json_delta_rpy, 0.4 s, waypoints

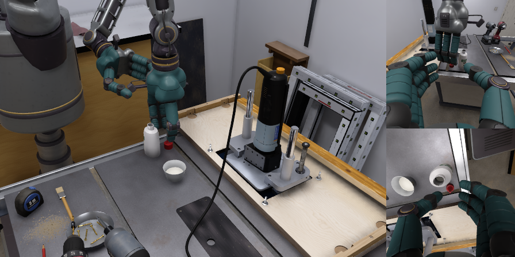R 322 -539 81, 0 0 -100, 25 97 0, 48, tips 0 -39 232, 37 37 234, 0 37 234, -37 37 234. L 305 -354 156, 12 -97 -22, -99 -12 0, 80, tips 0 55 232, 37 -53 235, 0 -53 235, -37 -53 235. Camera -160 -1502 809, 43 71 -56, 86 -51 1

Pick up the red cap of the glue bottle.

{"right": {"position": {"x": -0.9, "y": -1.2, "z": -45.8}, "rotation": {"roll": -0.1, "pitch": 0.0, "yaw": 0.0}, "thumb": {"thumb_x": 0.0, "thumb_y": 1.6, "thumb_z": 0.0}, "index": {"index_x": 0.0, "index_y": -1.4, "index_z": 0.0}, "middle": {"middle_x": 0.0, "middle_y": -1.4, "middle_z": 0.0}, "ring": {"ring_x": 0.0, "ring_y": -1.4, "ring_z": 0.0}}, "left": {"position": {"x": 0.4, "y": -0.8, "z": -0.5}, "thumb": {"thumb_x": 0.0, "thumb_y": -0.2, "thumb_z": 0.1}, "index": {"index_x": 0.0, "index_y": -0.5, "index_z": 0.1}, "middle": {"middle_x": 0.0, "middle_y": -0.5, "middle_z": 0.1}, "ring": {"ring_x": 0.0, "ring_y": -0.5, "ring_z": 0.1}}}
